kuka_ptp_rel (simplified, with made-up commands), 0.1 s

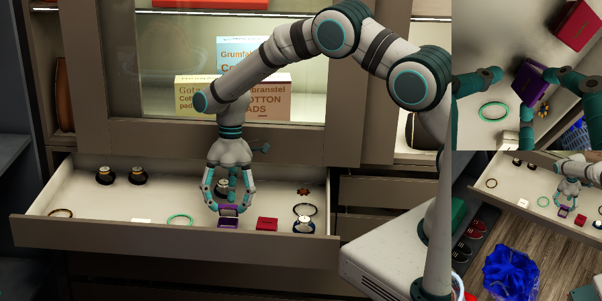R joints -15 44 14 74 14 56 -128, 602 147 72, -16 17 -97, -69 69 23, 62, tips 0 -48 179, 33 17 181, -32 18 181. Camera -565 1025 1017, 71 -53 -48, -60 -80 -1

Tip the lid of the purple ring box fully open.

PTP_REL {A1 0.10, A2 0.00, A3 -0.01, A4 -0.08, A5 0.20, A6 0.11, A7 -0.31}
GRIP(46.4)
